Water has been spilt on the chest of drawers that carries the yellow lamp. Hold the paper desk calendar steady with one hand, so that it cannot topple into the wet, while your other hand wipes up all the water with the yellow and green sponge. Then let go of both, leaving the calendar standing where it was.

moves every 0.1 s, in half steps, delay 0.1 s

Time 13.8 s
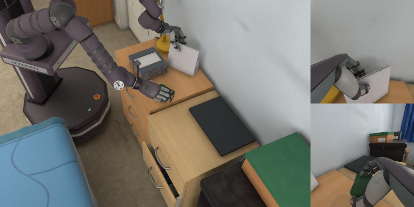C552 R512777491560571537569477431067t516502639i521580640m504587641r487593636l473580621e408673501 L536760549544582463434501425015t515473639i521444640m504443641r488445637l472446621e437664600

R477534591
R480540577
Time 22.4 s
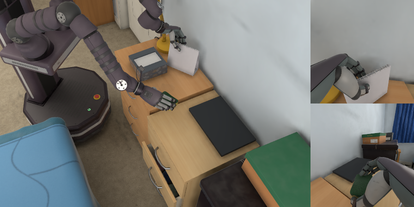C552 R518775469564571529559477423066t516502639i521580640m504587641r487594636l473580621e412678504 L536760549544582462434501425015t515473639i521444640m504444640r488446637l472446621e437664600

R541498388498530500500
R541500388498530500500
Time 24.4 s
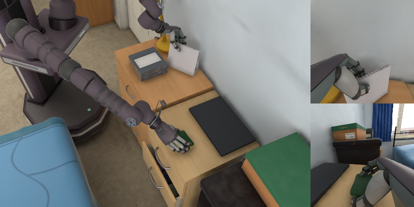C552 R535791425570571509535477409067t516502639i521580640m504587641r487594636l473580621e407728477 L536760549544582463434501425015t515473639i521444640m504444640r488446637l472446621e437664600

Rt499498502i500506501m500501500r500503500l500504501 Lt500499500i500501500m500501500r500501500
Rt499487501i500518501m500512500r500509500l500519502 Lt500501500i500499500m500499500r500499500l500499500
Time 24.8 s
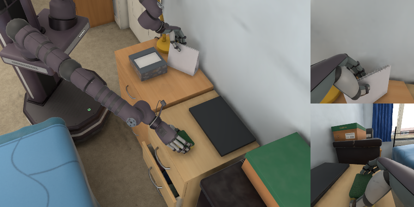C552 R535791426570571509535477409096t515488641i521597641m504599641r487603636l473600623e407728477 L536760549544582463434501425018t515475640i521442640m504442641r487444637l472445621e437664600

Rt500489497i500509499m500509499 Lt500513500i500487500m500486500r500483499l500485500
Rt500497499m500502500 Li500489500
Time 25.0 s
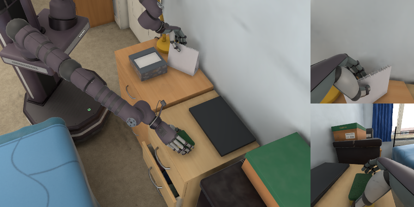C552 R535791426570571509535477409113t515479639i521606641m504607640r487607636l472607620e407728477 L536760549544582463434501425029t515480640i521436641m504436641r487438637l472438621e437664600

Ll500491500
Rl500502499 Lt500502500l500493500
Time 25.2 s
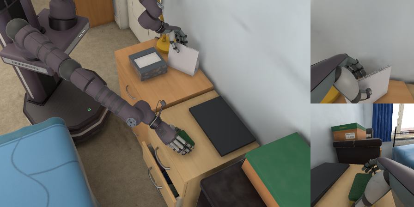C552 R535791426570571509535477409114t515478638i521606640m504607641r487607636l472607620e407728477 L536760549544582463434501425043t515487640i521429640m504429641r487428636l472430621e437664600

hold
R497494503 L498496501
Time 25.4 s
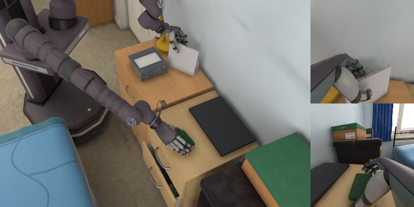C552 R535791426570571509535477409114t515478638i521606640m504607641r487607636l472608620e407728477 L536760549544582463434501425044t515488640i521429640m504428641r487427636l472426621e437664600

R497476503 L498482501
R494454507 L498466501
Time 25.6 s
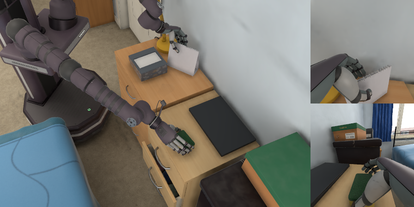C552 R535790426570571509535477409114t515478638i521606640m504606641r487607636l472609619e407728477 L536759549544582463434501425044t515488640i521429640m504428641r487427636l472425621e437664601

R485428513 L497442503
R471412518 L493426504
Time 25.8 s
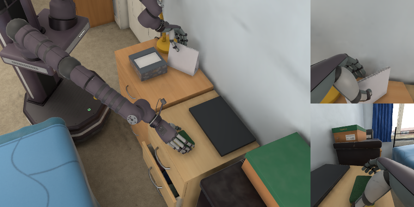C552 R535785426570571509535477409114t515478638i521606640m504606641r487607636l472609619e408719477 L536755549544582463434501425044t515488640i521429640m504428641r487427636l472425621e436662602

R455410524e514334546 L481418510r500501500
R440416527e510342562 L467418517
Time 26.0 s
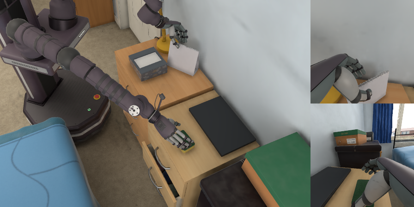C552 R532777429570571510536477410114t515478638i521606640m504606641r487607636l472609619e409705480 L535748550544582463434501425044t515488640i521429640m504428641r487427636l472425621e434659605

R432426525e501364564 L452426522
R435432524e493388556 L443434526
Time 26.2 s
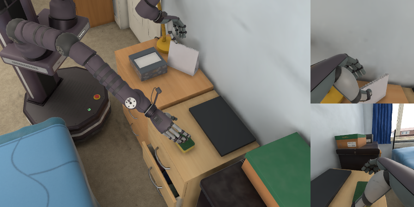C552 R527770431570571509535477409114t515478638i521606640m504606641r487607636l472609619e410692487 L531742551544582462434501425044t515488640i521429640m504428641r487428636l472425621e431654608

R443446524 L440446527
R456458522 L447456526
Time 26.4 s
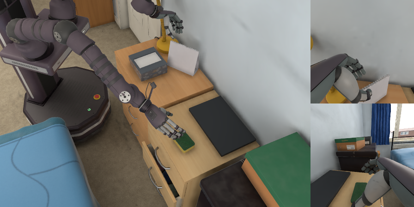C552 R522765433570571509535477409114t515478638i521606640m504606641r487607636l472609619e409683491 L526737553544582462434501425044t515488640i521429640m504428641r487428636l472425621e426650611

R469472517 L454464522500500502500
R483484510 L463472518
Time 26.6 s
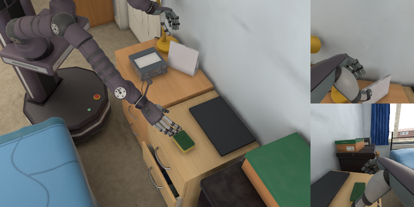C552 R519762434570571509535477409114t515478638i521606640m504606641r487607636l472609619e408679493 L522733555544582462434500425044t515488640i521429640m504428641r487428636l472425621e423647614

L474480512
hold
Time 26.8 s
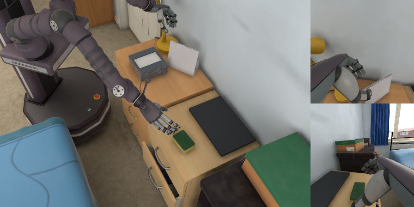C552 R518762435570571509535477409114t515478638i521606640m504606641r487607636l472609619e408677494 L519732557543582462434500425044t515488640i521429640m504428641r487428636l472425621e421645616

L493494503
hold
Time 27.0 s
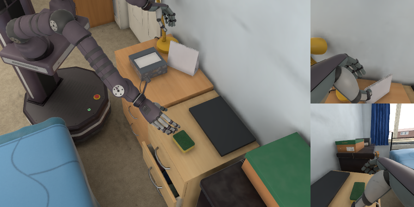C552 R518762435570571509535477409114t515478638i521606640m504606641r487607636l472609619e408677494 L519731557543582462434500425044t515488640i521429640m504428641r487428636l472425621e421645617

L498498501
hold
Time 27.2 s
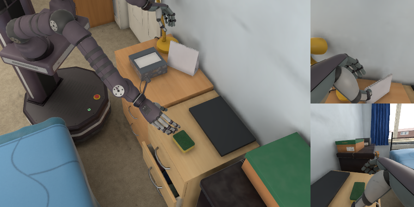C552 R518762435570571509535477409114t515478638i521606640m504606641r487607636l472609619e408677494 L519731557543582462434500425044t515488640i521429640m504428641r487428636l472425621e421645617

R500498502
hold
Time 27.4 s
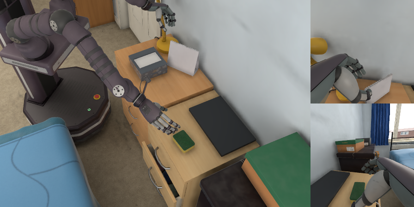C552 R518762435570571509535477409114t515478638i521606640m504606641r487607636l472609619e408677494 L519731557543582462434500425044t515488640i521429640m504428641r487428636l472425621e421645617

hold
hold
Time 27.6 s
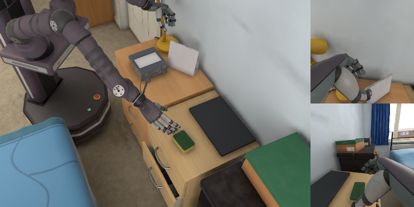C552 R518762435570571509535477409114t515478638i521606640m504606641r487607636l472609619e408678494 L519731557543582462434500425044t515488640i521429640m504428641r487428636l472425621e421645617

hold
hold
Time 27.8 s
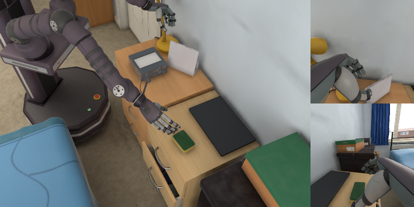C552 R518762435570571509535477409114t515478638i521606640m504606641r487607636l472609619e408678494 L519731557543582462434500425044t515488640i521429640m504428641r487428636l472425621e421645617

hold
hold
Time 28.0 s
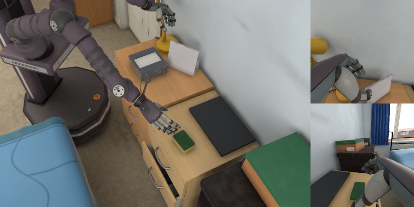C552 R518762435570571509535477409114t515478638i521606640m504606641r487607636l472609619e408678494 L519731557543582462434500425044t515488640i521429640m504428641r487428636l472425621e421645617

hold
hold
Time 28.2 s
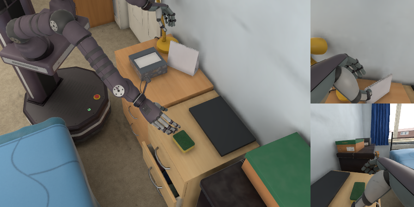C552 R518762435570571509535477409114t515478638i521606640m504606641r487607636l472609619e408678494 L519731557543582462434500425044t515488640i521429640m504428641r487428636l472425621e421645617

hold
hold
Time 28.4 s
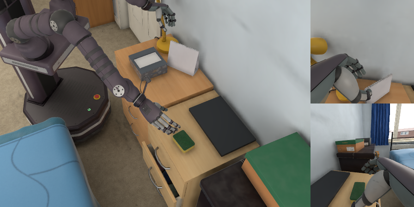C552 R518762435570571509535477409114t515478638i521606640m504606641r487607636l472609619e408678494 L519731557543582462434500425044t515488640i521429640m504428641r487428636l472425621e421645617

done
